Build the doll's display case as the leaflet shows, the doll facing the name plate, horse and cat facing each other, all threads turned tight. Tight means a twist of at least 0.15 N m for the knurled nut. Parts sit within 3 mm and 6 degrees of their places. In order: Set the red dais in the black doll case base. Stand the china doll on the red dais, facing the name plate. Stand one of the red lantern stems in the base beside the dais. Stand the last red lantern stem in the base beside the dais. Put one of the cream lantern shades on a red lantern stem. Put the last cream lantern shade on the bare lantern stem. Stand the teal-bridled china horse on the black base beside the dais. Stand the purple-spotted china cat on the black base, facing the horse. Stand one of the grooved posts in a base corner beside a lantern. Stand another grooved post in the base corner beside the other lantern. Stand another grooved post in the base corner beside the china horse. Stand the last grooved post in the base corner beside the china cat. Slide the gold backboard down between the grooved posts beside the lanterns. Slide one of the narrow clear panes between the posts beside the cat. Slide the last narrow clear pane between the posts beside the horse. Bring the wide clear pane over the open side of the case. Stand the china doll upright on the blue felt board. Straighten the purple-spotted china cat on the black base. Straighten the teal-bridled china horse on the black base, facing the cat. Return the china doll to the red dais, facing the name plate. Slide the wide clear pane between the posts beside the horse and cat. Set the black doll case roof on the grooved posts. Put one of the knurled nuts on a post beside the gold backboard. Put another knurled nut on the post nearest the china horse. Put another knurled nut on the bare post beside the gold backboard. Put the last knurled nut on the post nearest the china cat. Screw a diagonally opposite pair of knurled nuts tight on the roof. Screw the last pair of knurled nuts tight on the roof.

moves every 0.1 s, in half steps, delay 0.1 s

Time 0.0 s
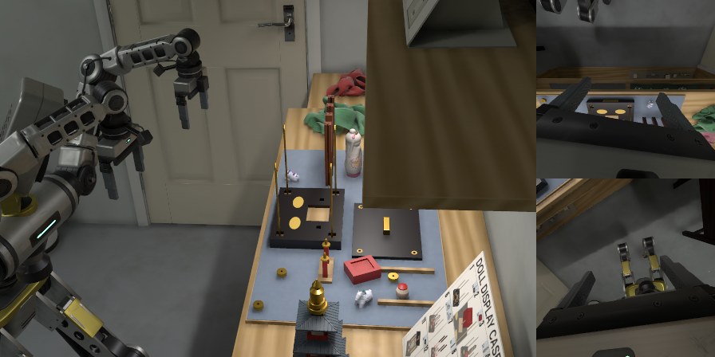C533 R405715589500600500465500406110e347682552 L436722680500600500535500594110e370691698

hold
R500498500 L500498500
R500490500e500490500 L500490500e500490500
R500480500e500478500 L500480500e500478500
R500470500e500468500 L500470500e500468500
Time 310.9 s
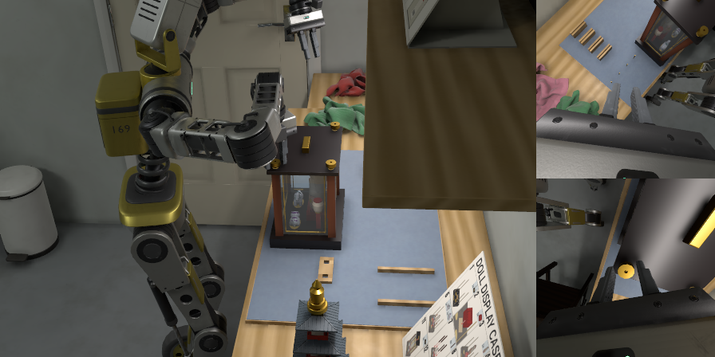C533 R489731628500600500589500546036e480674556 L520709743519587454407500462020e440672785

hold
hold
hold
R500480500500496500500
R502464500500488500500
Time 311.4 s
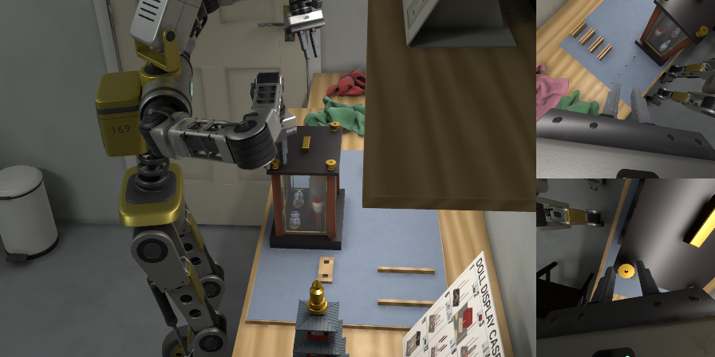C533 R489729628500600500588500547036e480674556 L520709743519587454407500462020e440672785

R504464499500478500500
R504470499500470500500
R506476499500464500500
R508480501500462500500
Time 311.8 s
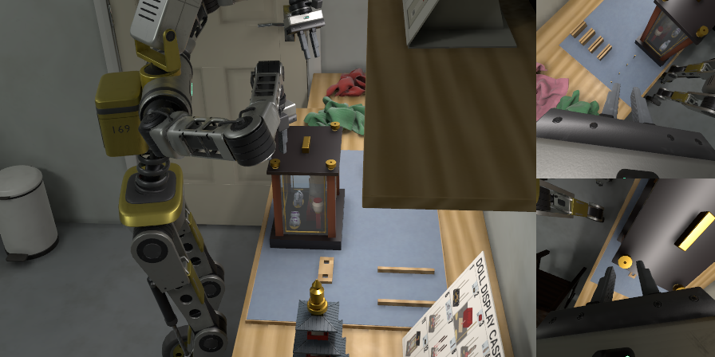C533 R490723627500600500579499562036e480672556 L520709743519587454407500462020e440672785

R508482501500462500500
R508484499500464500500 L497500494500500500503
R508486499500464500500 L486502468506508503500
R508486499500462500500 L472502437513518504504
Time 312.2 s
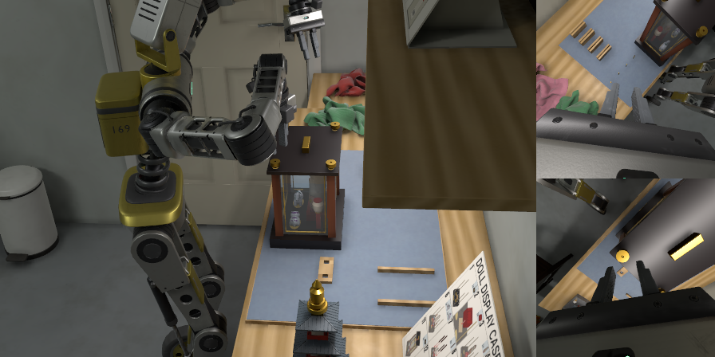C533 R492719628500600500555499584036e480672557 L519710740517588455406500465023e441671784

R510488499500462500500e500494502 L463502414519526506500
R510488499500464500500 L458500405521528505505
R510490499500464500500 L457500403521528505500
R512490498500462500500 L457500403521528503504e543454458
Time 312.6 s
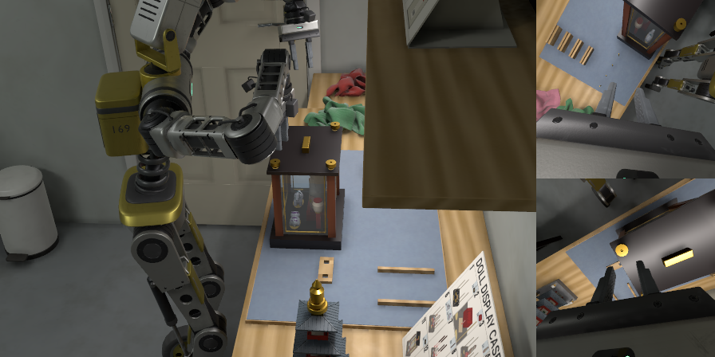C533 R494716627500600500532500595036e480671557 L511710722507593465402501482032e445666781

R512490498500462500500 L461504402520530501500e548448448
R510492499500462500500 L463508402522530501504
R512492500500462498500 L465516402522528499500
R512492498500462498500 L470524403520528499500
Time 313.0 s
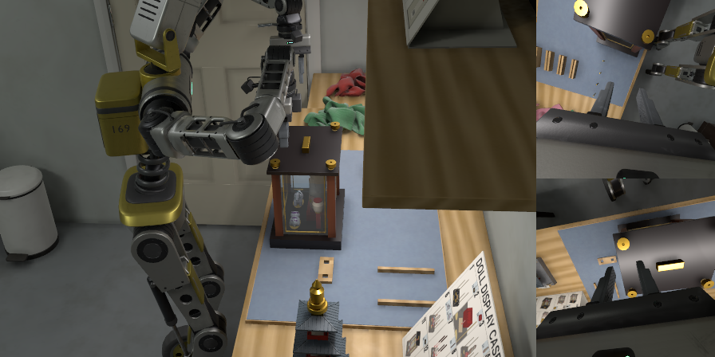C533 R496714627500600500503500600036e481672557 L502711701500598481400501504040e456655770

R512494498500464500500 L474534407520528497500
R514494498500464500500 L477542412518526498500e553474407
R514494498500462500500 L484548436514522498500
R512494498500462500500 L491548461510514497500
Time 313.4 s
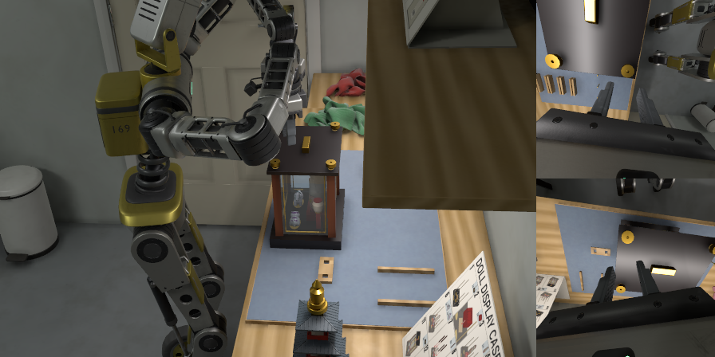C533 R500713627500600500471500596036e482673558 L496721680499600498404500526040e471648746

R512496500500464500500 L496530482504508498500
R514496500500464500500 L499510496
R514496498500462500500
R514496498500462500500
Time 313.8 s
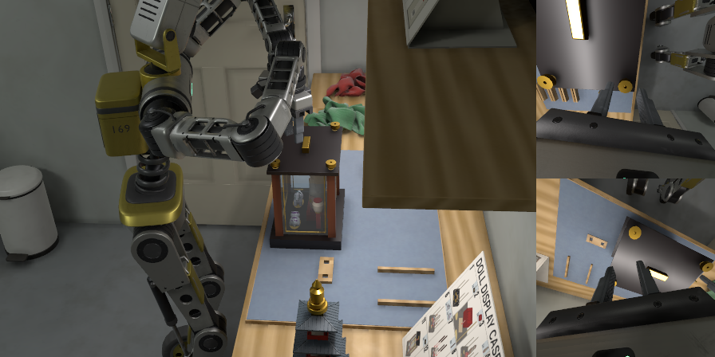C533 R502712626500600500448500585036e483674559 L496725677500600500405500530040e474649743

R514498498500462500500
R514498498500462500500
R514498498500464500500e500496502
R516500498500464498500e500498502
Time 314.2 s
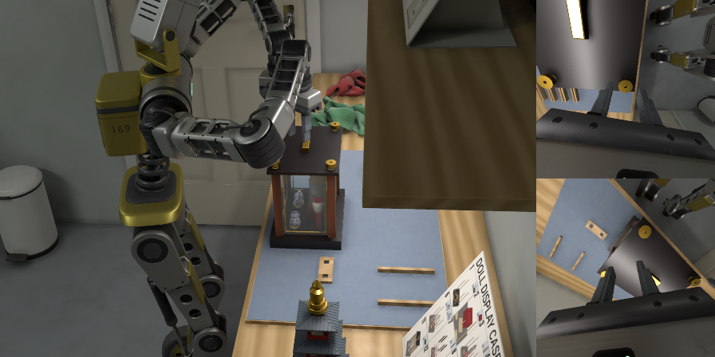C533 R505711626499600500425499567036e484676560 L496725677500600500405500530040e474649743

R514500498500462498500
R514500496500462500503
R514500496500462500500e498492500
R514502498500466500500e496486499
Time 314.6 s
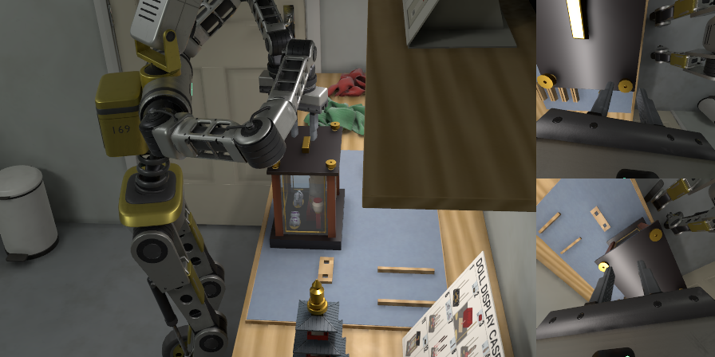C533 R509711625500600500408500539039e484675560 L496725677500600500405500530040e473649743

R508502499500480500500
hold
R500500500
R500498500500500500500
hold
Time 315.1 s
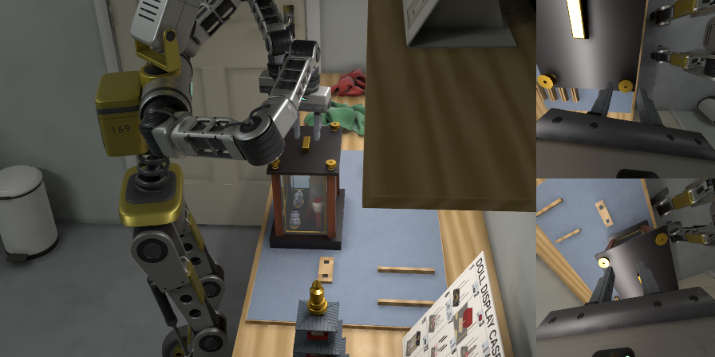C533 R510711625500600500405500531039e484674560 L496725677500600500405500530040e473649743

R500500500
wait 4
R498500500
hold
hold
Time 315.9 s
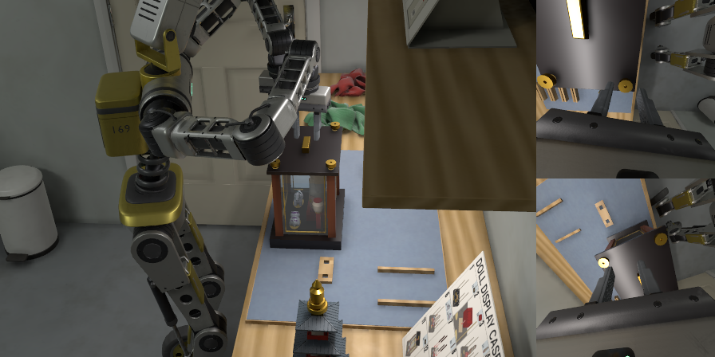C533 R510711625500600500405500531039e484674560 L496725677500600500405500530040e473649743

hold
R506502499500484500500
R512504498500468500500
R514504498500462500500
R512504498500462500500
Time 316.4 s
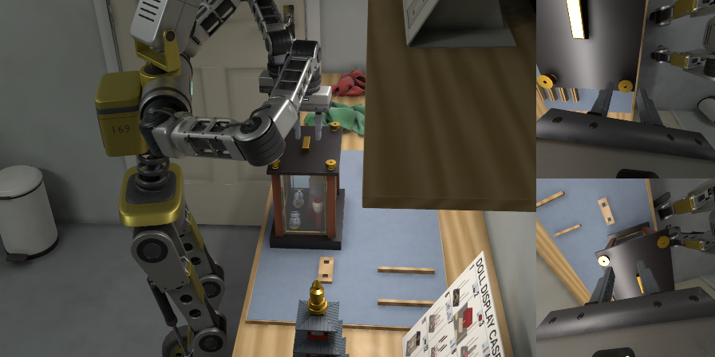C533 R511712625500600500402500519039e484675560 L496725677500600500405500530040e473649743

R512504498500462500500
R512504498500462500500
R512504498500462500500
R512504498500462500500
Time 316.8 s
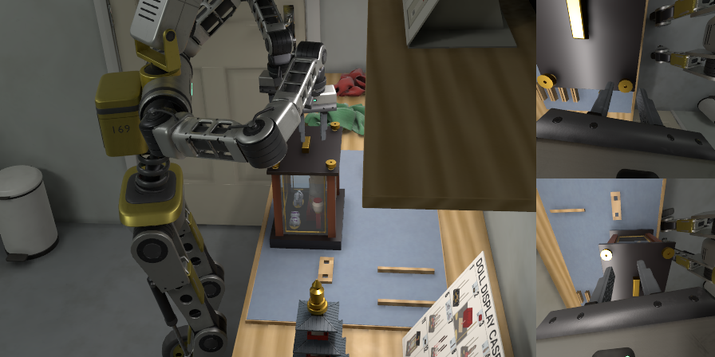C533 R514713625500600500401500490039e485677561 L496725677500600500405500530040e473649743

R510506499500464500500
R510506499500464500500
R510506497500462500500e500500500
R508506497500462498500
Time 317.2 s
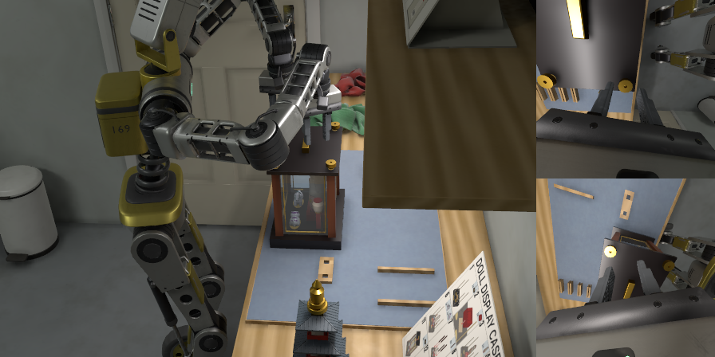C533 R516714624499600500408499462039e486678562 L496725677500600500405500530040e473649743

R508506499500464498500
R508508499500464500500
R508508499500462500500
R508506499500462500500
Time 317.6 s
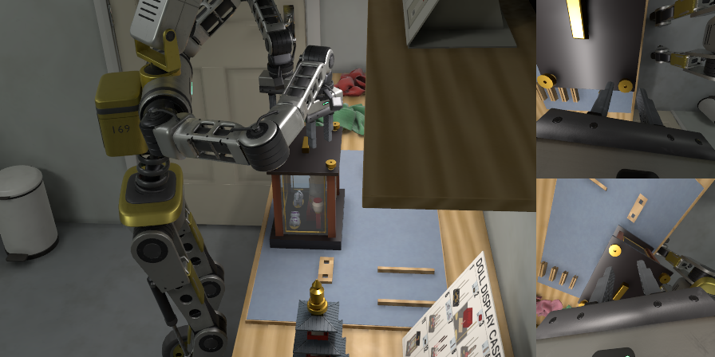C533 R518715624500600500422500437039e486679562 L496725677500600500405500530040e473649743

R508506499500462500500
R506508499500462500500
R506508499500464500500
R506508499500464500500
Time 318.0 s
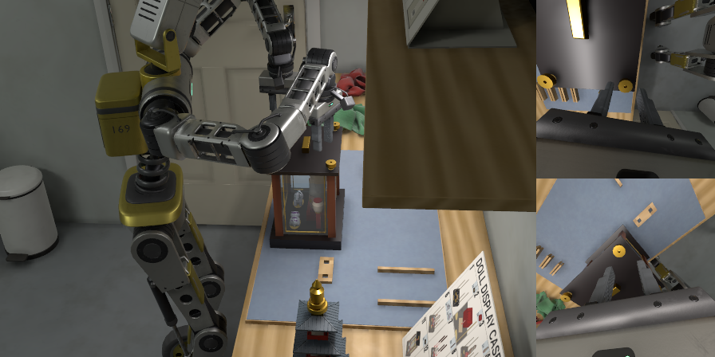C533 R520717624500600500444500417039e487681562 L496725677500600500405500530040e473649743

R506508499500462500500
R506508499500462500500
R506508499500462500500
R506508499500462500500
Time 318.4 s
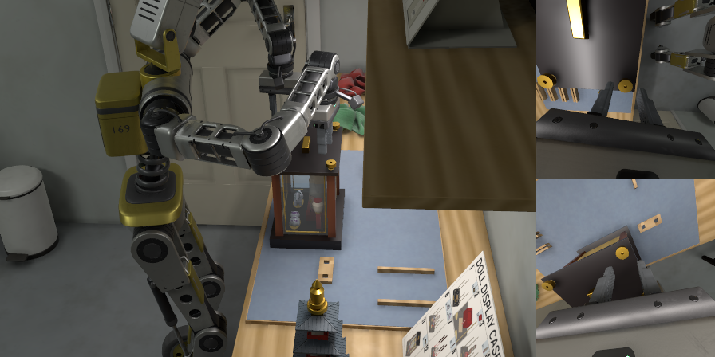C533 R521719624500600500470500405039e487682562 L496725677500600500405500530040e473649743

R506508499500464500500
R506508499500464500500
R504508499500462500500e500500500
R504508499500462500500e498498496
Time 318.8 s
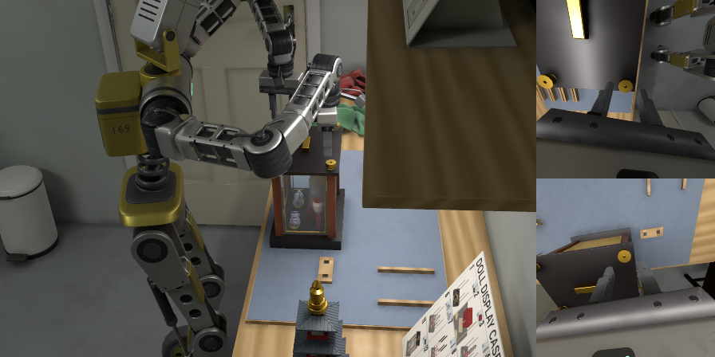C533 R522721623500600500502500400039e488684563 L496725677500600500405500530040e473649743

R504508498500464500500
R506510499500464500500
R506510499500462500500
R504510499500464500500
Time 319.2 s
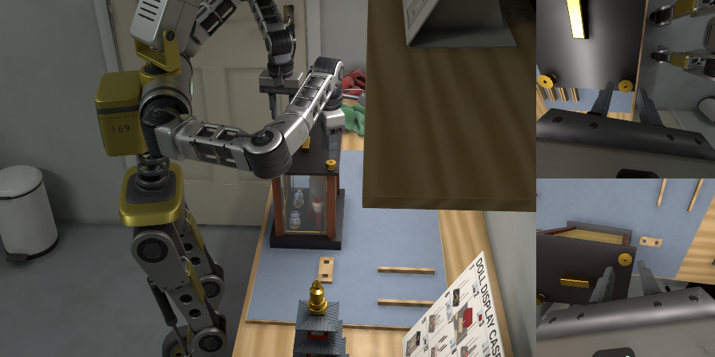C533 R523722623500600500527500404039e488684563 L496725677500600500405500530040e473649743

R502510500500470500500
R502510500500476498500
R502506500500486498500
hold
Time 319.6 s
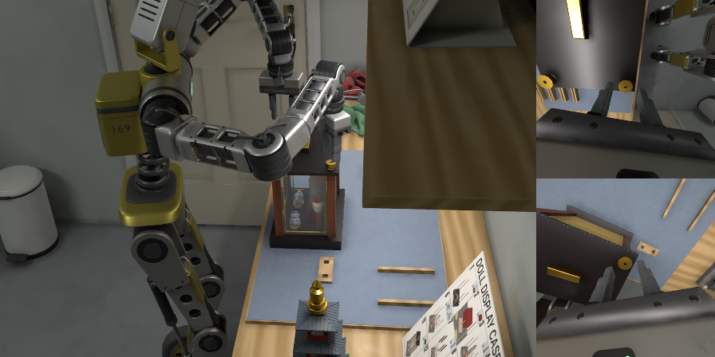C533 R524725623500600500549500413039e488686563 L496725677500600500405500530040e474649743

hold
R500514500 L500514500
R500526500 L500526498
R500532500 L500530498
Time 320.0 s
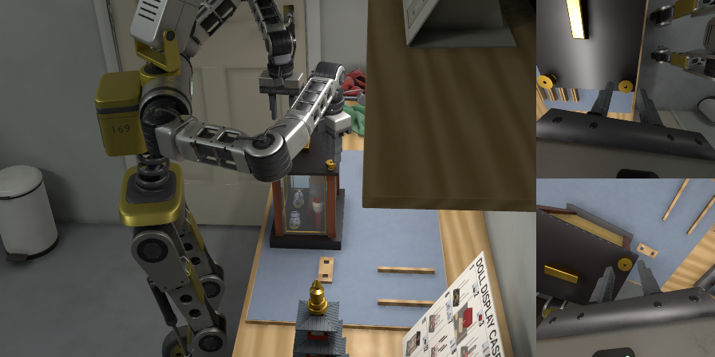C533 R524727623500600500551500414039e488687562 L496727677500600500405500530040e475650742

R500528500 L500526500
R500516500 L500516500
L500506500
hold
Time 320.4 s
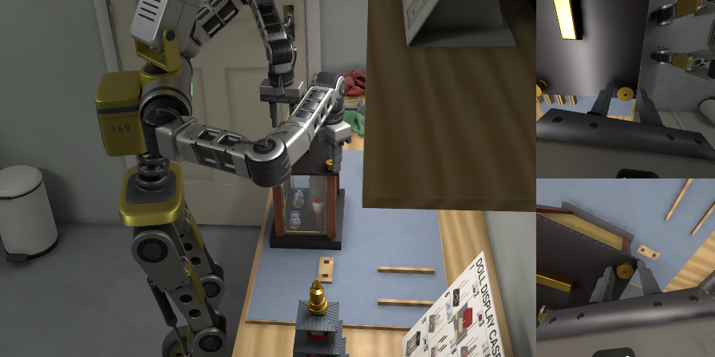C533 R524732623500600500551500414039e488689562 L496731677500600500405500530040e476651742

R500498500500500500461 L500500500500500500460
hold
R500500500
hold
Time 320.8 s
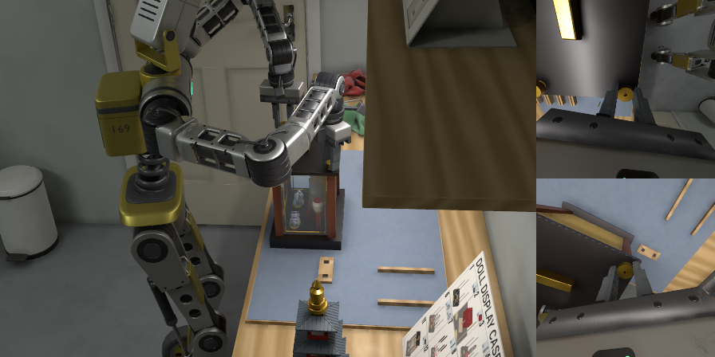C533 R524732623500600500551500414025e488689562 L496731677500600500405500530025e476651742

hold
hold
R500500500500544500500 L500500500500544500500
R500500500500588500500 L500500500502588500500e507518511
R502500498500604500500 L500500500500602500500
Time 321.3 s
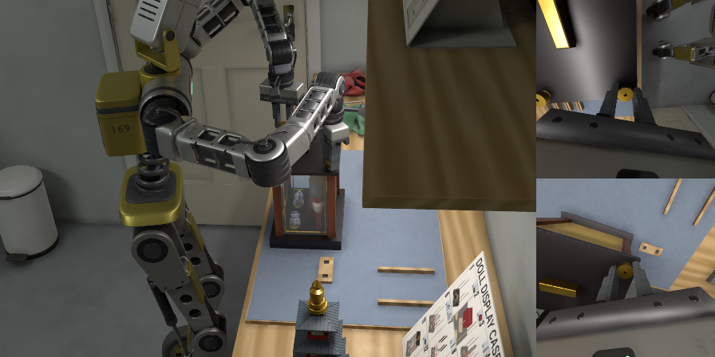C533 R524732623500600500530500405025e488689562 L496731677500600500414500551025e476653743

R502500498500604500500 L500500500500604500500
R502500498500604500500e498492498 L502500500500604500500e509522509
R502500498500604500500 L502500500500604500500
R502500498500604500500 L502500500500604498500
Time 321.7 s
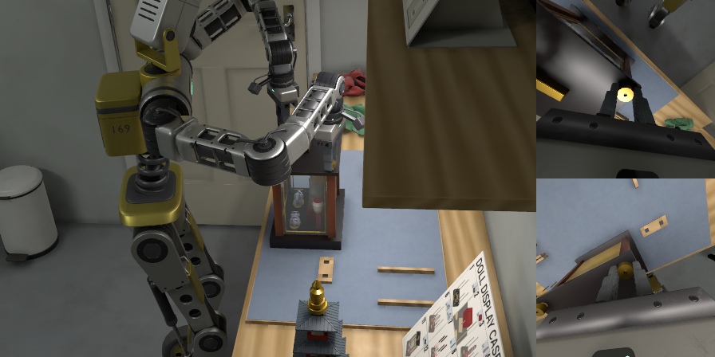C533 R524732623500600500445500417025e488688562 L496732677500600500486500599025e479659745

R502500498500604500500 L502500500500604500500e507520507
R499500496500604500500 L502500498500604500500
R499500496500604500500 L502500498500604498500
R499500496500604500500 L502500498500604498500e506520501
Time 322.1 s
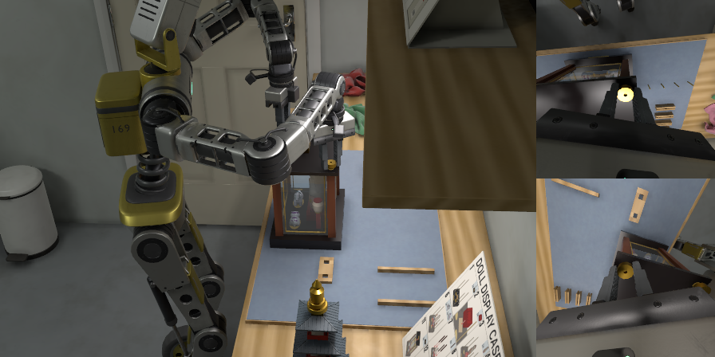C533 R524732624500600500402500481025e488688562 L496732678500600500561500580025e481664747

R499500496500604500500 L501500496500604500500
R499500496500604500500e498488498 L501500496500606500500
R499500496500604500500 L501500496500606498500
R498500496500604500500 L499500496500604498500e504514501
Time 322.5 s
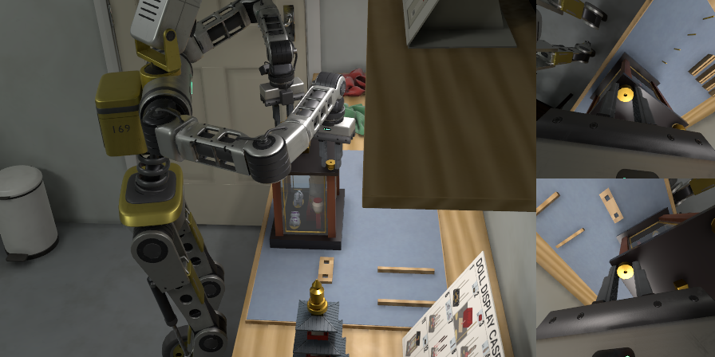C533 R524732624500600500418500557025e487686562 L496732678500600500599500512025e482669748

R498500496500604500500 L499500496500604500500
R498498496500604500500 L499500496500604500500
R498498496500604502500 L499500496498604500500e502512502
R498498496500602502500 L498498496498606500500
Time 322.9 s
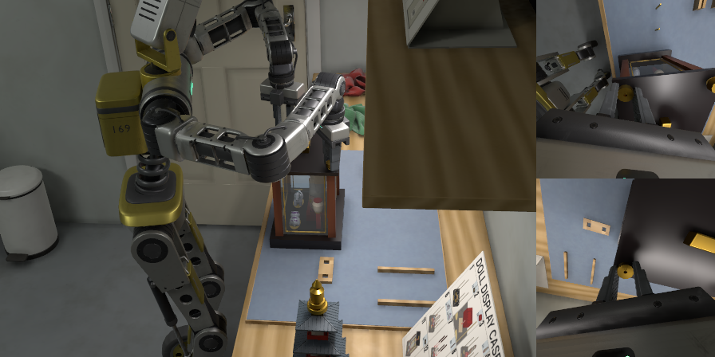C533 R524732623500600500483500599025e487686562 L496732678500600500578500438025e483672748

R498498498500602502500 L498498496500606500500
R498498498500604502500 L498498496500604500500
R498498498500604500500 L496498497500604500500e502510502
R498498498500604500500 L496498497500604500500
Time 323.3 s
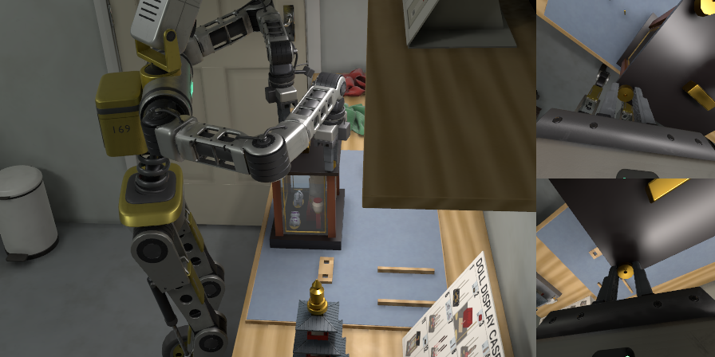C533 R524732623500600500558500582025e487686562 L496732678500600500510500400025e484675748

R498498498500604500500e500490502 L496498499500604500500
R498498498500604500500 L496498499500606500500
R498498500500596500500 L496498499500598500500e502508500
R498498500500560500500 L496498501500560500500
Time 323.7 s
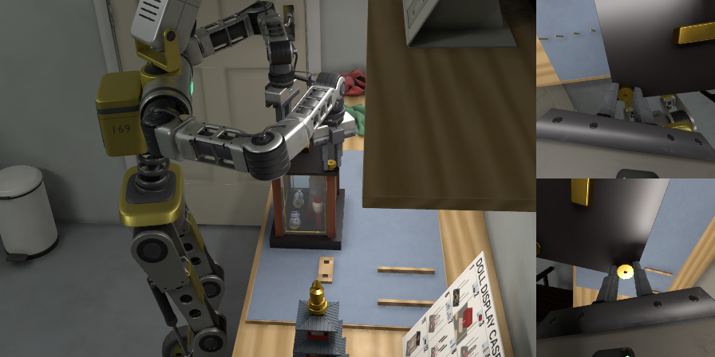C533 R524732623500600500596500527025e487684561 L496732677501600500444500417025e484678749

L496498501500522500500
hold
R498498500500500500500
hold
R498498500500500500510 L496498501500498500510
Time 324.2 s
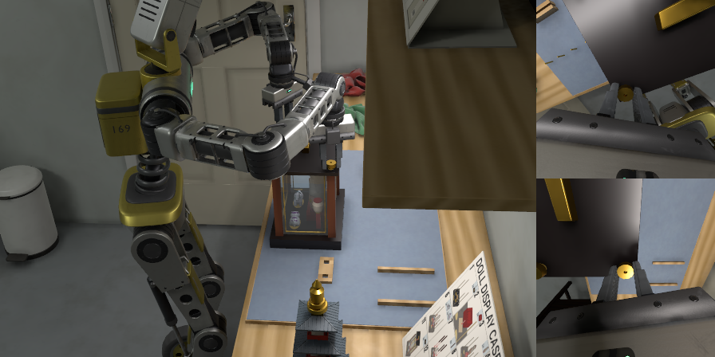C533 R524732623500600500600500509025e487684561 L496732677501600500430500429025e484678749

R500498500500498500509
R500498500500490500500 L498498500500490500500
R500500500500456500500 L502500500500456502500
R500502500500418500500 L502502500500420502500
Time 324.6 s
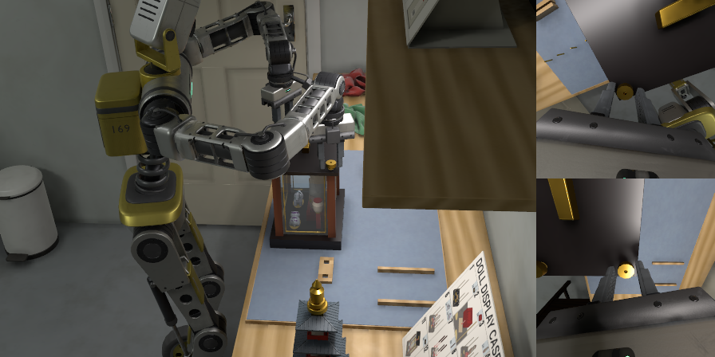C533 R524731623500600500599500513034e487684562 L496731677501600500432500426035e484678749

R500502500500402500500 L500500500500404500500e498484496
R500500500500398500500 L498500500500402500500
R500500500500398500500 L498500500500400500500
R500500500500398500500 L500500500500400500500e496484501
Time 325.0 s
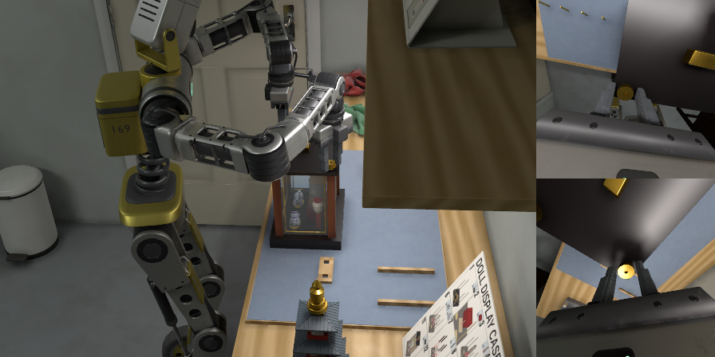C533 R524731623500600500568500573034e487685562 L496731677500600500493500400035e484676749

R500500500500398500500 L500500500500402500500
R500500500500398500500e500498500 L500500500500402500500
R500500500500398500500 L500500500500400500500
R500500500500398500500 L500500500500400500500e497484494
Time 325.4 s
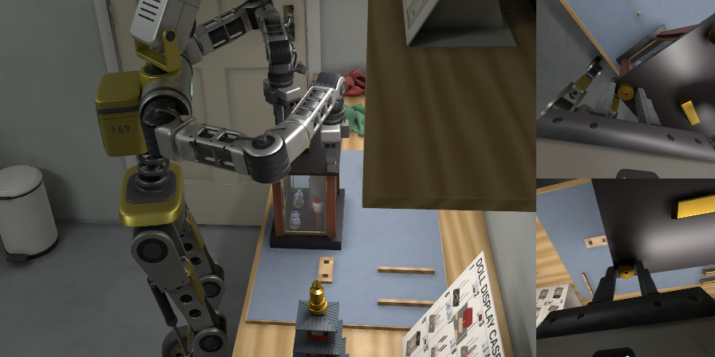C533 R524732623500600500497500600034e487686562 L496731677500600500564500423035e483673748

R500500500500398500500 L500500500500402500500
R500500500500398498500 L500500500500402500500
R500500500500398498500 L500500500498400500500e495482495
R500500500500398500500 L500500500498400500500
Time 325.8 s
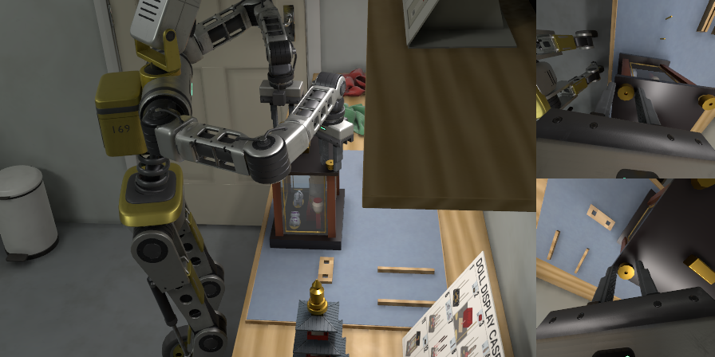C533 R524731623500600500428500569034e487687562 L496731677501600500599499488035e482670748

R500500500500398500500 L500498500500402500500
R500500500500398500500 L500500500500402502500e495480495
R500500500500398500500 L500500498498400500500
R500500500500398500500 L500500500500400500500
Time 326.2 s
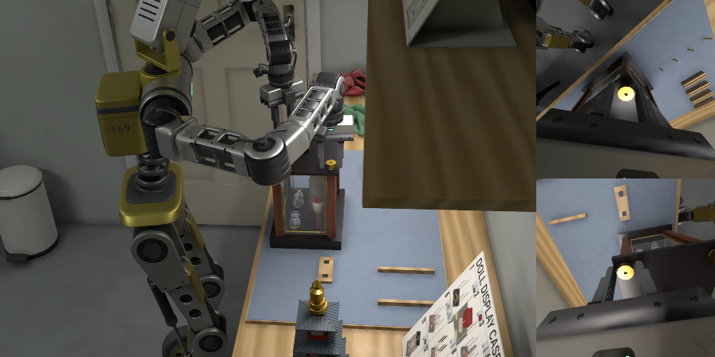C533 R524731623500600500401500489034e488688562 L496731677500600500574500567035e481665747

R500500500500398500500e500496500 L500500500500402500500e493480493
R500500500500398500500 L500500500500402500500
R500498498500398500500 L500498500500400500500
R500500500500398500500 L500500500500400500500e491474495
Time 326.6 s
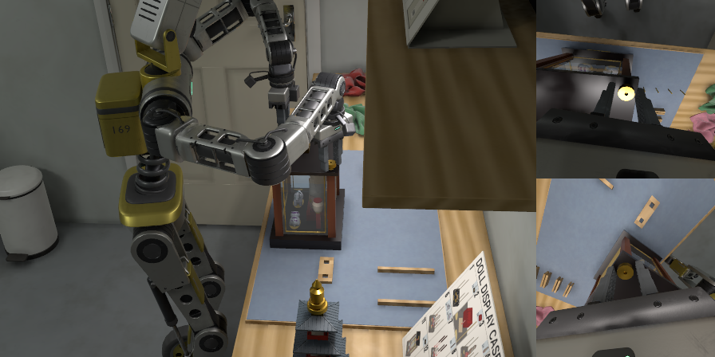C533 R524732623500600500430500429034e488688562 L496732677501600500518500598035e480661746

R500500500500398500500 L500500500498402500500
R500500500500398500500 L500500500498402500500
R500500500500398500500 L500500500500400500500e491476489
R500500500500404500466 L500500500500408500466
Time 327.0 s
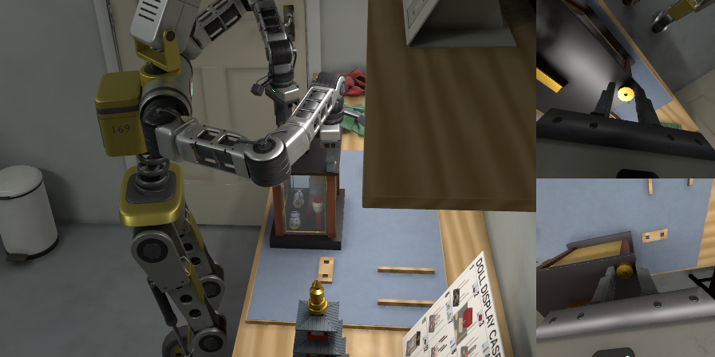C533 R524731623500600500501500400034e488689562 L496731677500600500445500584035e478657745

R500500500500442500500 L500500500500444500500
R500500500500488500500 L500500500500490500500
R500500500500542500500 L500500500500542500500
R500500500500584500500 L500500500500582500500e507518509
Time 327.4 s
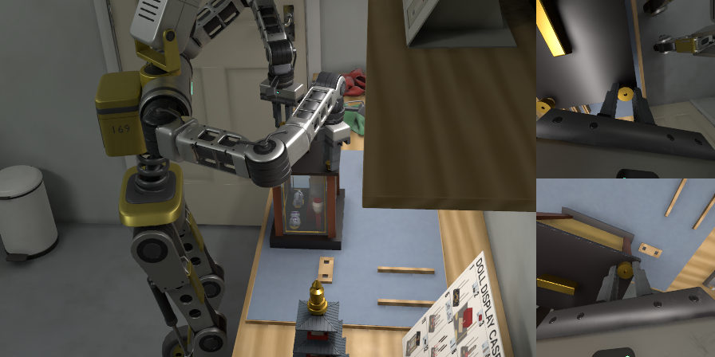C533 R524731623500600500543500410024e488689562 L496731677500600500416500554023e477654743

R500500498500600500500 L500500500500600500500
R502500498500602500500e498490498 L500500500500602500500
R502500498500602500500 L500500500500602500500e507520507
R500500498500604500500 L500500500500602500500
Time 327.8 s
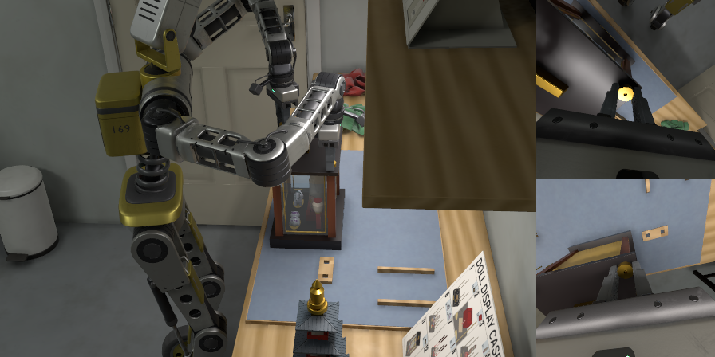C533 R524731623500600500475500403024e488688562 L496732677500600500470500595023e479659745

R500500498500602500500 L500500498500602500500
R500500498500602500500 L500500498500602500500
R500500498500602500500 L500500498500602500500e506516501
R500500498500602500500 L500500498500602500500
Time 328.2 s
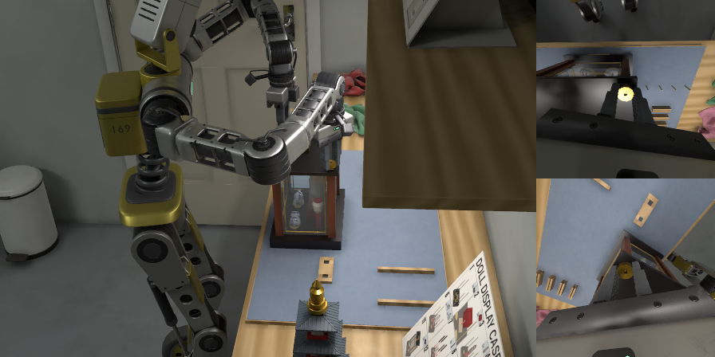C533 R524731623500600500409500458023e487687562 L496732678500600500554500584023e481664747

R500500498500602502500 L500500498500602500500
R500500498500602502500 L500500498500602498500
R500500498500604500500 L499500496500602498500e504512499
R500500498500604500500 L499500496500602500500
